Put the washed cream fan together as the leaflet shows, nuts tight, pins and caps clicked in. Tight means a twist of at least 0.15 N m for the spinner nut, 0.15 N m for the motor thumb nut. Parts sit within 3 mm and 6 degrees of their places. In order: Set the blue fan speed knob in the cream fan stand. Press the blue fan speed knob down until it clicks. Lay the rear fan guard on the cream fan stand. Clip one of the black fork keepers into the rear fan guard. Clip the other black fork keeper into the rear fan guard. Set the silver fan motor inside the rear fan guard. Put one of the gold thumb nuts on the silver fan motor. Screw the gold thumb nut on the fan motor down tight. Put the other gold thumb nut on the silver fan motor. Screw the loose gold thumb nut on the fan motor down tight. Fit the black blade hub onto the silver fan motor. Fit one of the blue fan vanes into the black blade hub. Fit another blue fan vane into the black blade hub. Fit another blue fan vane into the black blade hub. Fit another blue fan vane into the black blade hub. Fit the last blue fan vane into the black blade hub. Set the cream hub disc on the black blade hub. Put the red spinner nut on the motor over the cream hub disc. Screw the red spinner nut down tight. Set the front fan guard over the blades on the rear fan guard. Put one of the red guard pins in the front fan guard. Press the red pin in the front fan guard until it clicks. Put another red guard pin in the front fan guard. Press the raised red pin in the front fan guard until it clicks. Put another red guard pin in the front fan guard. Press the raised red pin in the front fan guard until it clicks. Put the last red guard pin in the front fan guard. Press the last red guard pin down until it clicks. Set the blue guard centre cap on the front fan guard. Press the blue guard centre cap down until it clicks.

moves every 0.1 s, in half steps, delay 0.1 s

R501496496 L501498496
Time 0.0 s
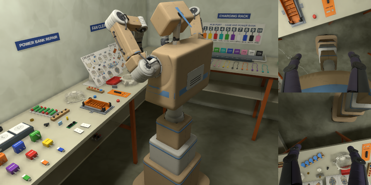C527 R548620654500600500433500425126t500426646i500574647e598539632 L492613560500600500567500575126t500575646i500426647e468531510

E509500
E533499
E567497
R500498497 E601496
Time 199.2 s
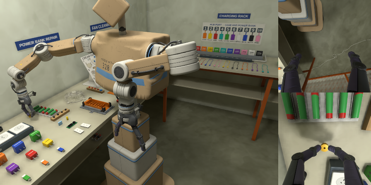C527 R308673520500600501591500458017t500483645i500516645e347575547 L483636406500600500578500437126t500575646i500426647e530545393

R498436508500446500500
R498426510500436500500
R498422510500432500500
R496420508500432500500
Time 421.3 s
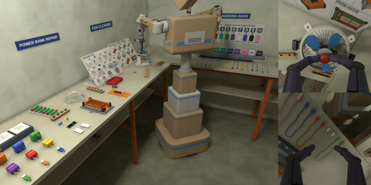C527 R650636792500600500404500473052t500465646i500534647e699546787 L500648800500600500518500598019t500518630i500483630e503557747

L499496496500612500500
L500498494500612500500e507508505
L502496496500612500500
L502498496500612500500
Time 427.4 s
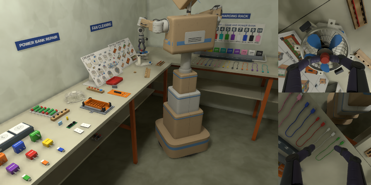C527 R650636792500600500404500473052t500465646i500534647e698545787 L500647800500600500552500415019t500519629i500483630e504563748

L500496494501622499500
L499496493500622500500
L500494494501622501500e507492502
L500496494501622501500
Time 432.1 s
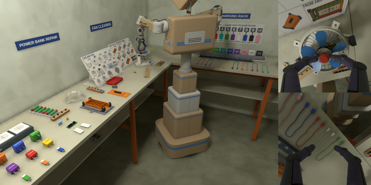C527 R650636792500600500404500473052t500465646i500534647e698546787 L500647800500600501561499579030t500524630i500477630e502560747

L502498493500378500500e506508503
L500498494500380500500e507502502
L500498494499380499500e511502506
L502498493499380499500e510504505
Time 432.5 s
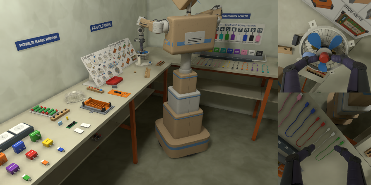C527 R650636792500600500404500473052t500465646i500534647e698546787 L500647800500600501489499599030t500524630i500477630e502562747

L502496496500380500500e505500506
L500498494500380500500
L502496496500378500500e507504507
L500498494499380499500e507502507
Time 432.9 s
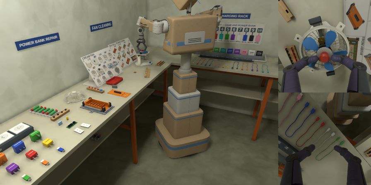C527 R650636792500600500404500473052t500465646i500534647e699546787 L500647800500600501417500556030t500524630i500477630e502562747

L500498494499378499500
L500496494500380500500e508504506
L502496493500378500500e506498503
L500498494501380499500e504500502
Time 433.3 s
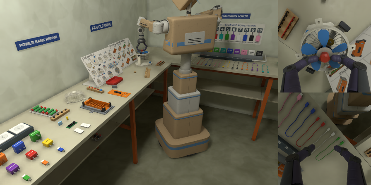C527 R650636792500600500404500473052t500465646i500534647e699546787 L500647800500600500404500472030t500524630i500477630e503562748

L500500494501378499500e504506502
L502498496499380499500e508502503
Re499504499 L502498493499378499500
L502494496500380500500e507502507
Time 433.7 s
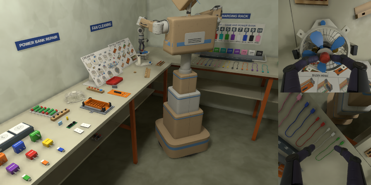C527 R650637792500600500404500473052t500465646i500534647e699546787 L500648800500600500469500405030t500524630i500477630e502562747

L500494494501378499500
L502502493500378497500e506508503
L499496496500388500500t500494500i500506500
L502498496500428500500t500499500i500501500
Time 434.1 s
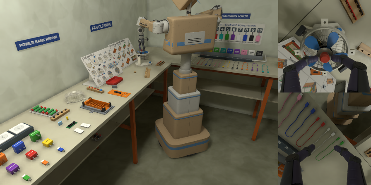C527 R650636792500600500404500473052t500465646i500534647e699546787 L500647800501600500543500410030t500524630i500477630e502562747

L502502493500470500500t500496498i500506497
L500498494t500494496i500510494
Lt500490495i500515492
Li500513494
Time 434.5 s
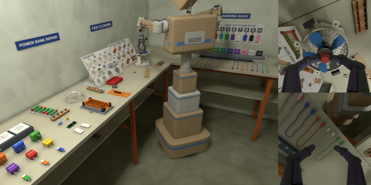C527 R650636792500600500404500473052t500465646i500534647e698545787 L500648800500600500570500429021t500520629i500482629e503563748

L500496494500508500500t500491496i500513494
L500496494500548500500
L503496494500594500500t500490496i500514494
L503496494501616501500e504478499
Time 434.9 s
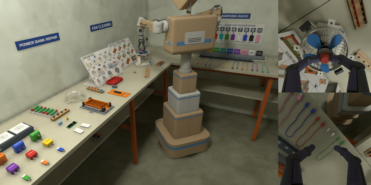C527 R650636792500600500404500473052t500465646i500534647e698545787 L500648800500600500560500420020t500519629i500482629e503563748

L500496494501622501500
L499496493500620500500
L500496494500622500500e508494503
L502496496500622500500e505506506
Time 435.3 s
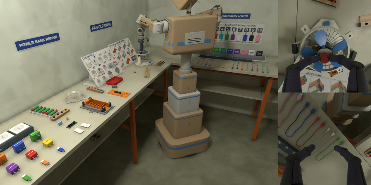C527 R650636792500600500404500473052t500465646i500534647e699546787 L500648800500600500468500405019t500518629i500482629e502558747

L502496496500620500500
L500496494501620501500e506506503
L500496494501622501500
L500496494501620501500e506508503
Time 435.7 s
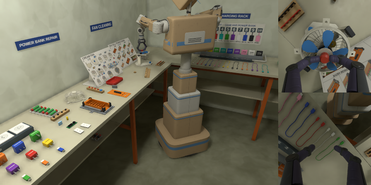C527 R650636792500600500404500473052t500465646i500534647e698545787 L500648800500600501408501461019t500518629i500482630e502558747

L502496496500624500500
L502496496500622500500e508506506
L502496496501622501500
L500496494501622501500e508506503
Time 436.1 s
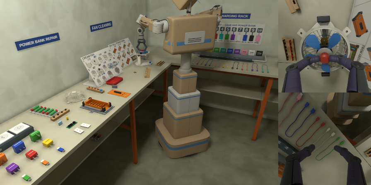C527 R650636792500600500404500473052t500465646i500534647e698545787 L500648800501600500407501536019t500518629i500482630e502558747

L500496494500620503500
L500498494501620501500e508508503
L502496496501622501500
L500496494500622500500e507506505
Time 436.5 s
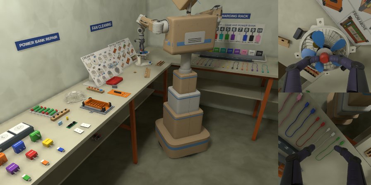C527 R650636792500600500404500473052t500465646i500534647e698545787 L500648800500600500468500595019t500518629i500482630e502558747

L502496496501624501500e507512505
L500498494501622501500
L499496496501620501500e508502503
L500496494500624500500e510504505
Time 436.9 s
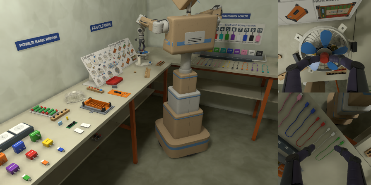C527 R650636792500600500404500473052t500465646i500534647e698545787 L500648800500600500561500579019t500518630i500482630e502558747

L502496496500620500500
L502496496501620501500
L502496496501614501500
L502496496500574500500
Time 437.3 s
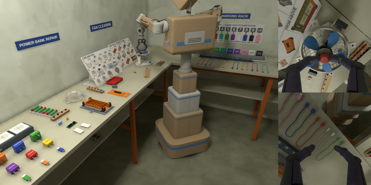C527 R650636792500600500404500473052t500465646i500534647e698545787 L500648800500600500599500516019t500518630i500482630e503556747

hold
L500496494501504499500
hold
hold
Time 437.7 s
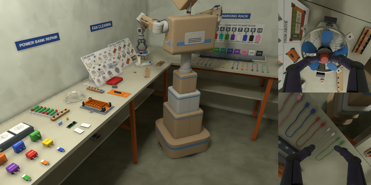C527 R650636792500600500404500473052t500465646i500534647e698545787 L500648800500600501599500483019t500518630i500482630e503554747

hold
Lt500495497i500509496
Lt500499500i500501500
Lt500502500i500498500
Lt500504500i500496500
Lt500504500i500496500
L500498497
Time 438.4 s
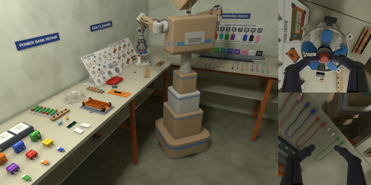C527 R650636792500600500404500473052t500465646i500534647e698545787 L500648800500600501599500483024t500520630i500480630e503554747

Lt500502500
hold
hold
hold
L502496496500478500500
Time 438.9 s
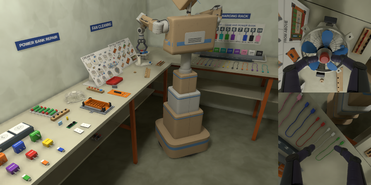C527 R650636792500600500404500473052t500465646i500534647e698545787 L500648800500600501599500483030t500524630i500477630e503554747

L500496497500434500500
L499496496500398500500
L500498494500382500500
L500498494500380500500
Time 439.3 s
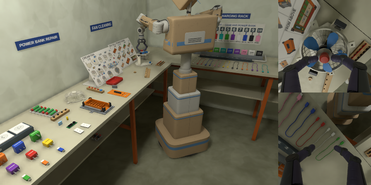C527 R650636792500600500404500473052t500465646i500534647e698545787 L500648800500600501597500524030t500524630i500477630e502556747

L500498494499380501500
L502496496500380500500
L502498496500380500500
L500498494500380500500e512514508
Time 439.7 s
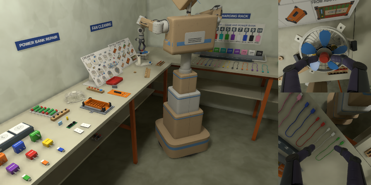C527 R650636792500600500404500473052t500465646i500534647e698545787 L500647800499600500545500589030t500524630i500477630e503560747

L502498493500382500500e513508505
L502496493500380500500e510500505
L500498494500378500500
L502498496500380500500e514504509
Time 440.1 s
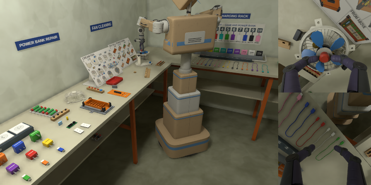C527 R650636792500600500404500473052t500465646i500534647e698545787 L500647800499600500462500592030t500524630i500477630e503562748

L502496496501380499500e508502503
L502496496501382499500e506498503
L500498492500378500500e508502503
L502498493500382500500e510506505
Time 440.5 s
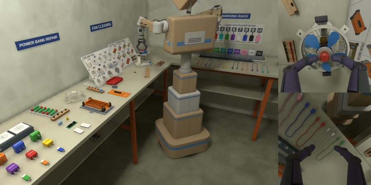C527 R650636792500600500404500473052t500465646i500534647e698545787 L500647800500600500409500541030t500524630i500477630e503562748

L502496496500382500500e511502506
L500498494501378499500
L500496494500378500500e505504506
L500496494500378500500e508500506
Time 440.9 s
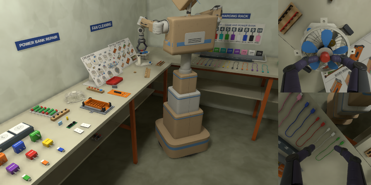C527 R650636792500600500404500473052t500465646i500534647e699546787 L500648800499600499409499459030t500524630i500477630e503562748

L500496494500382500500
L502498493501380499500e504506502
Re498502504 L502500493500380500500e506500503
L502498496500382500500
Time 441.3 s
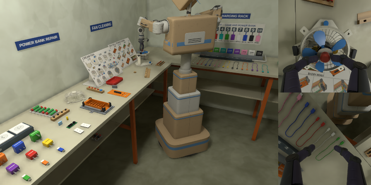C527 R650636792500600500404500473052t500465646i500534647e698545787 L500647800500600500484500401030t500524630i500477630e504562748

L500498494500380500500e505508506
L500494494501404501500t500494500i500510500
L500498494500446500500i500511500
L500500494
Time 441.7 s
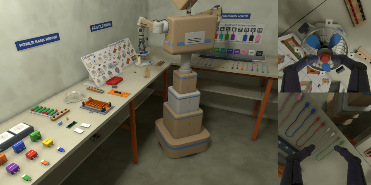C527 R650636792500600500404500473052t500465646i500534647e699546787 L500647800500600500559500419028t500523630i500478630e504562748

Lt500499499i500503498
Lt500491495i500514491
Lt500484490i500524483
Lt500482488i500527480
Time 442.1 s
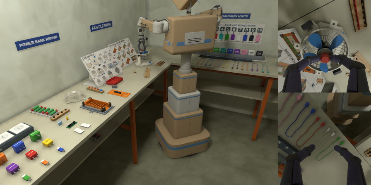C527 R650636792500600500404500473052t500465646i500534647e699546787 L500647800500600499565499424021t500520630i500483631e504563748

Lt500481489i500528481
L502496493501516501500
L503496494501548501500i500528480
L502498496500576500500i500529480
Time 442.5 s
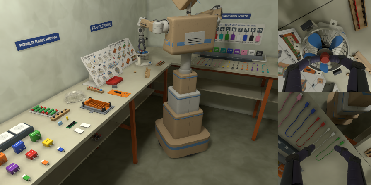C527 R650636792500600500404500473052t500465646i500534647e699546787 L500648800500600500562500422019t500519629i500483630e504563748

L500498494500588500500
L500498494500588500500
L500498494500586500500e504484502
L500498494500588500500
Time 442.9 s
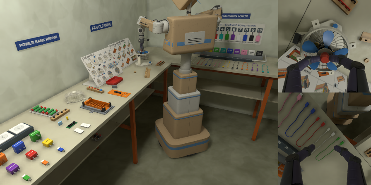C527 R650636792500600500404500473052t500465646i500534647e699546787 L500648800500600500510500400019t500519629i500483630e503561748

L500498494500588500500
L502498496500588500500e510508505
L502498496500586500500
L500498494500586500500
